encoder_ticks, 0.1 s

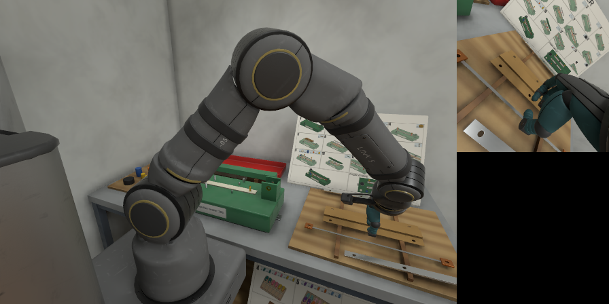R joints 77 32 20 104 42 33 -93, 366 -344 57, 0 0 -100, 100 -2 0, 10, tips 14 23 90, 15 56 92, 5 36 63. Torso joints 558. Base. Camera -193 -249 437, 84 42 -34, 44 -90 -3
2926,2408,2274,3234,2522,2425,986,10,14,23,90,15,56,92,5,36,63,558,0,0,2048

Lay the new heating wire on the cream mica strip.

2930,2426,2282,3241,2532,2404,966,10,14,23,90,15,55,91,5,36,63,558,0,0,2048
